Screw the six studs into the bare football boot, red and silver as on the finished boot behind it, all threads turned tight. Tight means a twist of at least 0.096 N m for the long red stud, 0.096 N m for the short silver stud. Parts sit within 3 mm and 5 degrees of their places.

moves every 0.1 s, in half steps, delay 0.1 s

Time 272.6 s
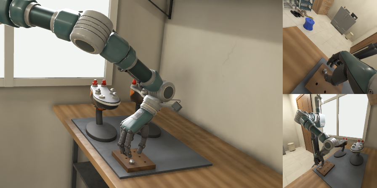C514 R508615513500600501422501437030t514524624i524569625m506569625r490540566l479539559e470521495

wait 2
R494508501
R492520502
R494530501
R496532501
R496524501
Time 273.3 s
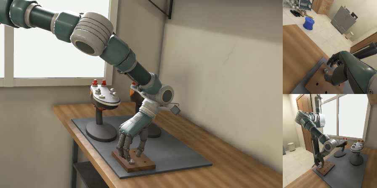C514 R507619513500600501422501437030t514524624i524569625m506569625r490540566l479539559e470523497

R496514499
hold
hold
R498502500
hold
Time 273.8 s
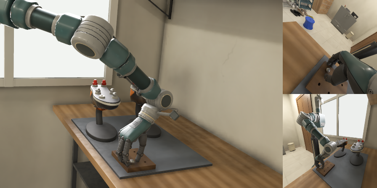C514 R507623513500600501422501437029t514524624i524568625m506569625r490540566l479539559e471525498

Rt501503500i500498500m500498500
Rt501505500i500496500m500496500
Rm500496500
Rt500504500i500495500m500496500
Rt500504500i500495500m500496500
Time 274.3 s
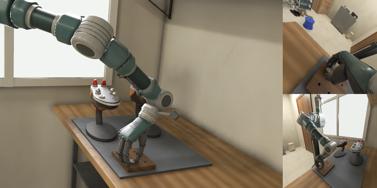C514 R507623513500600501422500437023t515528624i524567625m506566625r490540566l479539559e471525499

Rt500504500i500495500m500496500
Rt500499500i500494500m500495500
Ri500493500m500495500
Ri500493499m500495500
Ri500492499m500495500
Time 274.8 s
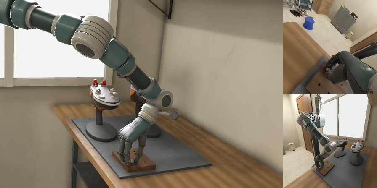C514 R507623513500600500422500437017t515529625i524563626m506559625r490540566l479539559e471525499

Ri500492499m501500500
hold
Rt500504499i499498499m500498499
Rt501509498i498497498m499495498r500500498l500500499
R498502502t501511497i498496498m499494498r500500497l501500497
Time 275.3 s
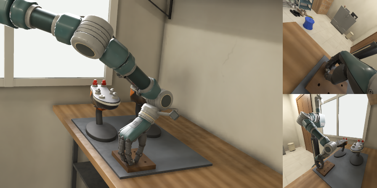C514 R507623513500600501422500437014t515528625i525557626m507557625r490540566l479539559e471525499

R496492503i499495498m500496498e505492505
R496480503500496500500t501509498r500500497l501500497e499482496
R496454503500486500500t501507499r500500497
R493434505500470500500t501504499i499496499m500497499l500500498
R483428519500444498500t501505499r500500497l500500498
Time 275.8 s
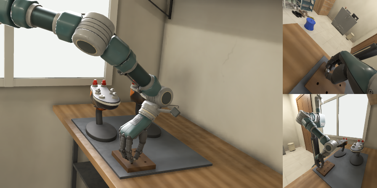C514 R507619514500600501425500434010t515531624i524557625m506556625r491540562l479540555e471522497

R472432534500420500500r499501498l500501498
R468438543500408500500t501507498
R466442547500406500500t501508498m500497499r500501498l500501499
R466442547500406500500r500501498l500501498
R466442547500406500500i499495498
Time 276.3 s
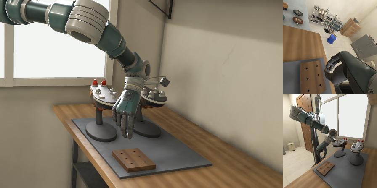C514 R501602522500600501484501401010t515531624i524557625m506556625r490540559l479541553e467514487

R466442545498408500500r500501499
R466442545500408500500
R466442545500406500500
R466442545500406500500i499496499m499496498r499501499
R464444548500406500500
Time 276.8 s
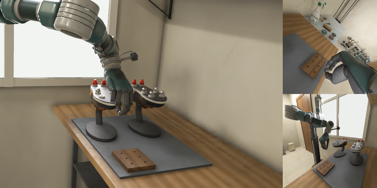C514 R493587534499600500564501423010t515531624i524556625m507556625r490542557l478541551e462511477

R465446550500406500500
R463454550500406500500
R461464552502406500500
R456476557502406500500
R455484562500406500500
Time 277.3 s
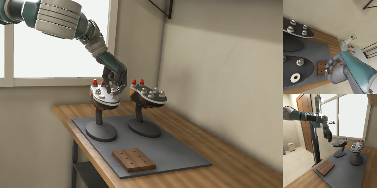C514 R485574547499600499600501498010t515531624i524557626m506555625r490542556l478541551e453512466

R455490564500408500500e481508483
R457496561502412500500
R467502549502430502500
R478506535500450502500
R492512520500472502500
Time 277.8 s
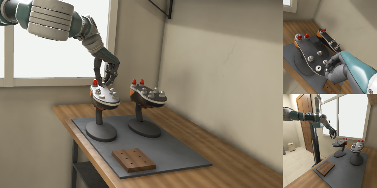C514 R475572562501600499572500569010t515531624i524557626m506555625r490542556l478541551e450513463

R500516508
hold
hold
R498500498
hold
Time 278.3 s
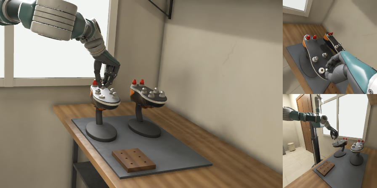C514 R474574565500600499563501578010t515531624i524557626m506555625r490542556l478541551e452513465

hold
hold
R495510505
R494522511
R492532512
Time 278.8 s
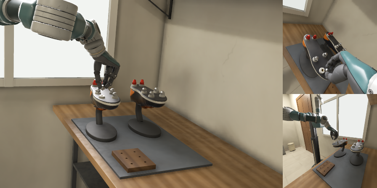C514 R474576565500600499563501577010t515531624i524557626m506555625r490542556l478541551e452513465

R494534509
R495524505
R496512503t500507498r500501499
R494508501
Rt501505499i499494498r500500501l500500501
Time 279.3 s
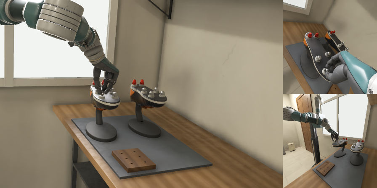C514 R474581567500600499563501577009t514532624i524557626m506555625r490543556l478541551e455513468

hold
hold
R496508499500512500500
R494508499500528500500
R494508499500550500500
R494508499500570502500
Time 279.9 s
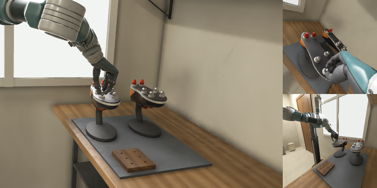C514 R474581567500600499573500568009t513532623i524556625m506556625r490542557l478542552e456513469

R493508497500588502500
R494508499498602502500t504505499m500495498r500500501l501499501
R494508499498608500500e560498613
R494508499498610500500e550502613
R494508499498610500500e537510607
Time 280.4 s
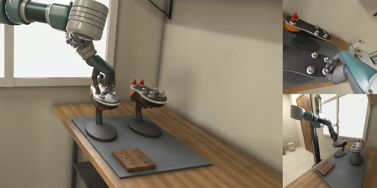C514 R474581566499600500600501491009t513532623i524556626m506556625r490542558l479541553e468513488

R494508501498610500500e527512597
R494508501498610500500e521490586
R494508501498610502500
R494506501498610500500t505505500
R496508501500612500500
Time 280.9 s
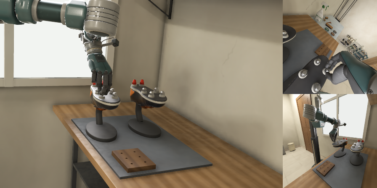C514 R474581566499600501547501412010t513532623i524557626m506556625r490542558l479541553e475512511

R496508501500612500500
R498506502500610502500
R498508502500610502500
R498508502500610500500i498492498m500494498r500500499l500501499
R498508500500610500500
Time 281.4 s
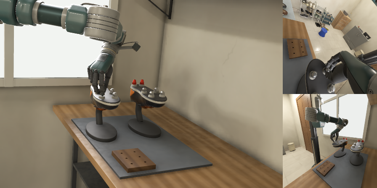C514 R473581566500600501453501412010t514532624i525558626m506556625r490542558l479541553e475517513

R500508500500612500500t504506499i498492497e497452462
R500508500500612502500
R502506500502612500500r500501499l500500499
R502508498502610502500
R500506498500610502500
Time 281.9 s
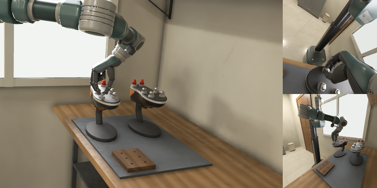C514 R473581567501600501400501491010t515532624i525558626m506556625r490543557l478541552e473512502

R500506498500612500500
R499506496500612500500
R499506496502610500500
R499506496502608500500
R499506496502596502500
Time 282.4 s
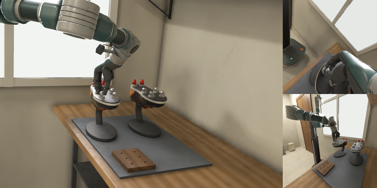C514 R473581567501600499437501578010t515532624i524558626m506556625r490543557l478541551e464512480

R497506496502578502500
R497506496500556502500
R495506497500538500500
R495506497500520500500
hold
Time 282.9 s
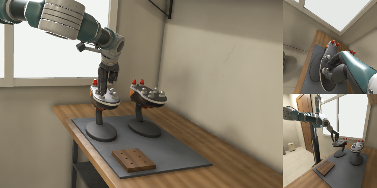C514 R474581567501600499487501599010t516532624i524558626m506555625r490543557l478541551e456512469

Rt501507498i498491497r500500499
hold
Rt501505499i498494498m500496498
R495506497500496500500t501502500i499498500m500499500
R497506496500492500500t500499500i500501500m500501500r500500501
R497506496498480500500t500499500i500501500m500501500
R495506497498466500500t500498500i500502499m500502500
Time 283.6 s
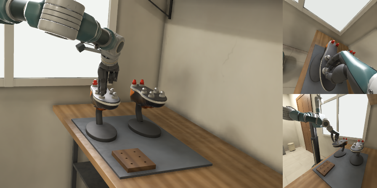C514 R474581567501600500484500599012t515531624i524560626m506557626r490543557l478541551e455512469

R495502497500442500500t501497500i500501499m500502500
R495500497500420500500t500494500i500506499m500507500r500499501l500499501
R496500499500400500500i499507499m500511499r500500503
R494500501500390500500t500499500i499506499m500511499r500498506l501498505
R494498503500386500500t500501500i499502500r500499504l501499504e548504589
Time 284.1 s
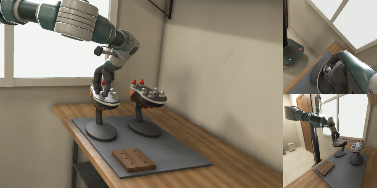C514 R474582566501600500426501568027t515525624i524567625m506566625r490542559l478540552e462513478

R496498503500386498500i500499500m500500501r500500503
R498498500500384498500r500500502l500500502
R498498500500384498500i500499500m500497500
R498498500498384498500r500500502l500500502e521498579
R498498500498386498500r500500502
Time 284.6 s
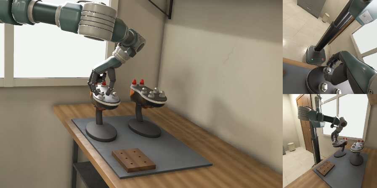C514 R473582566500600502404501471026t515526624i524567625m506568625r490541564l478539557e473515501

R498498500500386498500l501500502
R498500500500384498500r500499501e509476549
R498498500500384498500e504450544
R498496500500386498500e502452532
R498498500500386498500
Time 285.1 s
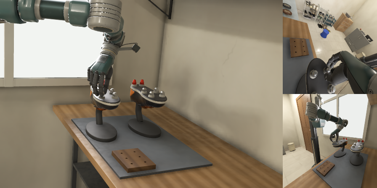C514 R473582566499600501477501403026t515526624i524567625m506567625r490541566l479539559e476509516

R498500500500386500500
R498498500500386500500
R496500501500386500500e495484462
R496500501500386498500
R496498501500386498500
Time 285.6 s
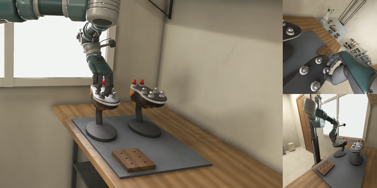C514 R473582566498600500572501430026t515526624i524567625m506567625r490540566l479539559e475504512

R496498501500386500500e475514393
R496498501500384500500e461532369
R498500498502386500500
R498498498502388498500
R498498500502398498500
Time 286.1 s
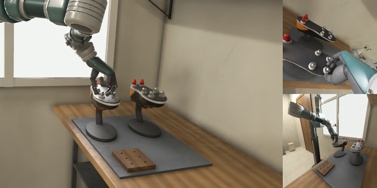C514 R473582566499600499597502526026t515526624i524567625m506567625r490540566l479539559e467508486

R500498500502414500500
R502498502502438500500
R502498502504458499500
R500498500502480500500
hold
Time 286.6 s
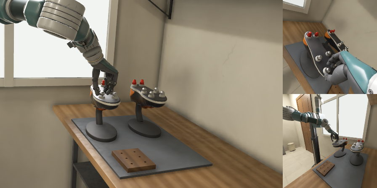C514 R474582566501600499564500577026t515526624i524567625m506567625r490540566l479539559e455512468

R498500500500500500500
R496500501
hold
hold
R498500498
R496500499
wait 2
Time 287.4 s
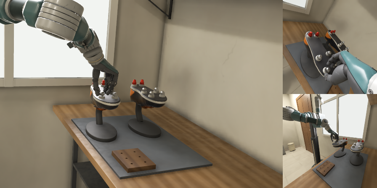C514 R473582566500600499563500577026t515526624i524567625m506567625r490540566l479539559e454512468

hold
Rt500505500i500496500m500496500
hold
Rt500505500i500496500m500496500
R496500501500502500500t500504500i500496500m500496500
R496500501500506500500t500504500i500496500m500496500
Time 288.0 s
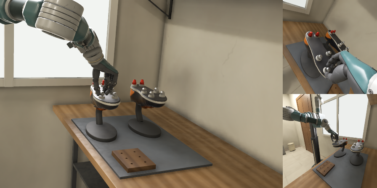C514 R473582566500600499564500577017t515531624i524563625m506563625r490540566l479539559e454512468

R496498501500510500500t500499500i500496500m500496500
R496498501500518500500t500502500i500499500m501500500
R496500501500532500500t501507498i499498499m500498499r500500499
R496500499500554500500t501513496i499496498m500496497r500500497l500500497
R498500500500572500500t502514496i499495498m499494497
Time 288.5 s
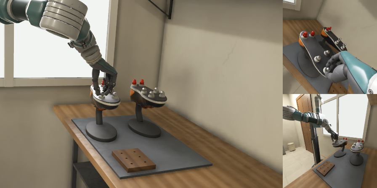C514 R473582566500600499577501564014t515533624i524561625m506562625r490540565l479539559e456511470

R498500502498588500500t502512496i499494498r500500497
R498500500498602500500i499493498m500494498r500500497l501501498e561480604
R500500500500608500500l501501498
R500498500500608500500r500500497l501501498
R498498500498608500500r500500497l500500498e531496600
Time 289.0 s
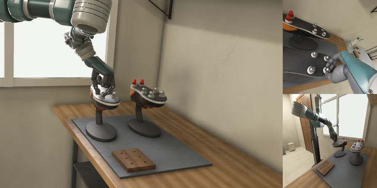C514 R473582566499600500599501484012t515533624i524560625m506560625r490540561l479540555e470508492

R498498498498608500500
R498498498498608500500t502513496i499495498r500501497l500500498e514496571
R498500498498610500500e509486559
R498498498498610500500e505478548
R497498496500608500500i499495499r499501499l500501499
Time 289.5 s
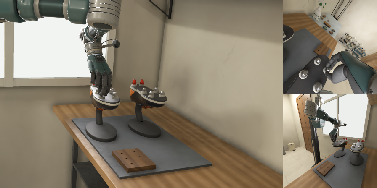C514 R473582566500600500542500409012t515533624i524560625m506560625r491541557l479540552e475507514

R497498496502608502500
R497500496500610502500e500512490
R497500496500610502500
R495498497500608502500
R495498497502608502500
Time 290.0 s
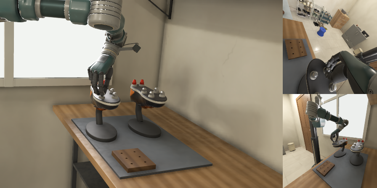C514 R473582567500600500449500414012t515532624i524560625m506559624r490542556l478541551e476508516

R495500497502610500500
R495498497502610500500
R495498497502608502500
R495498497502608502500
R496498499502610500500
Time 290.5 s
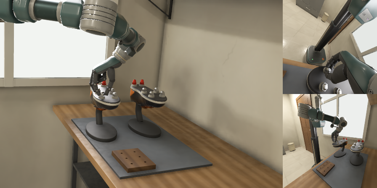C514 R473582566501600500400501492012t514532624i524559625m506559624r490542556l478541551e473511501

R496498499502610500500
R496498499502610500500t504514496m500497499r500501499
R496498499502608500500
R496498499504606499500
R496498499504594499500
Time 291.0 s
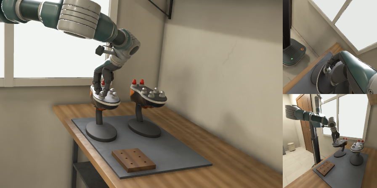C514 R473582566501600498438502578012t514532624i524559625m506560625r490543556l478541551e463511480

R496498501504578499500
R496498501502556500500t505513496m499494497
R496496501502536500500
R496496501502518500500
Rm500495498
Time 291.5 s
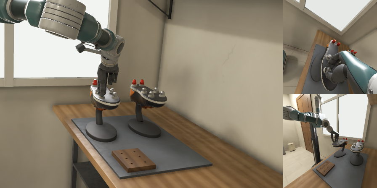C514 R473582566500600499487501599012t515533624i524560625m505560625r490543556l478541551e456511469

R496496501502502498500
hold
hold
R496498501502498500500t503510497i499496499m500497499
R496498501500492500500t501503499i500499499m500499499
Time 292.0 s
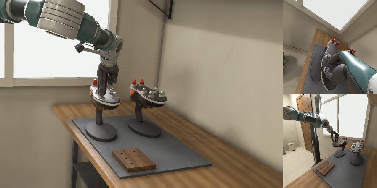C514 R473582566500600499488501599012t515533624i524560625m506560625r490543556l478541551e455511468

R496498501500480498500t500499500i500501500m500501500
R496498501502464498500t500499500i500501500m500501500
R498498500502442500500t500498500i500502500m500502500
R498498500500420500500t500498500i500503500m500503500
R498498500500402500500t500496500i500504500m500505500r500499501l500499501
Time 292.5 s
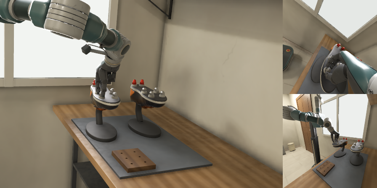C514 R473582566501600500456501590017t515531624i524563625m505563625r490543556l478541551e458512472

R498498500500390500500i500504500m501505500r500497503l501498503
R498498500500386498500m501502500r500498506l500498505
R498500500500386498500r500499504
R498500500500386498500r500500503l500500502
R498500500498384498500r500501504l501500502
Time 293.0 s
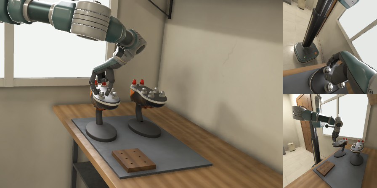C514 R473582566501600501401501512025t515527624i524567625m506567625r490540561l478539556e469514492

R498498500498384498500r500500504
R498498500500386498500r500501503
R498500498500386498500r500500502l500500502
R500500498500384498500
R500500500500384498500
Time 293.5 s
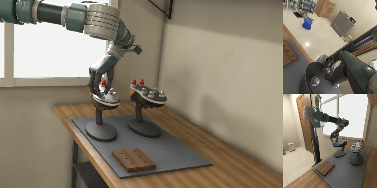C514 R473582566499600501439501421025t515527624i524567625m506567625r490541566l479539558e475515510

R498498500500386498500
R498498500500386498500
R498498500500386498500
R498500500500386498500
R496500501500386500500
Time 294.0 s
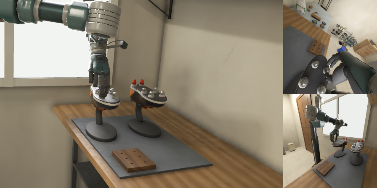C514 R473582566499600501538501407025t515527624i524567625m506567625r490540566l478539559e475513514

R496498501500386500500
R496498501500386498500
R496498501500384498500
R496498501500384500500
R496498501502386500500
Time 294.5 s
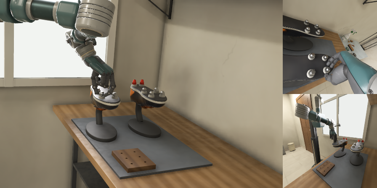C514 R473582566499600499599501486025t515527624i524567625m506567625r490540566l478539559e472511497

R498498498502388500500
R498498498502398500500
R500498500502414500500
R500498502502438500500
R502498502502460500500
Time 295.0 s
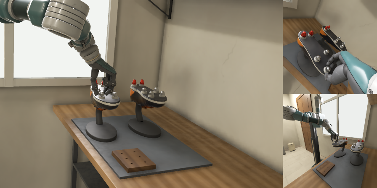C514 R473582566500600498573501568025t515527624i524567625m506567625r490540566l478539559e457511471

R500498500502480500500
R500500500502492500500
hold
hold
R496498499t500503500i500498500m500498500
R496498499500502500500t500505500i500496500m500496500
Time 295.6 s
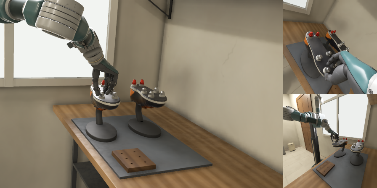C514 R473582566500600499563500578025t515527624i524567625m506567625r490540566l478539559e454512468

Ri500496500
R496500501500502500500t500504500i500496500m500496500
R496500501500504500500t500504500i500495500m500496500
R496500501500510500500t500504500m500496500
R496500501500520500500t501502500i500499500m500499500
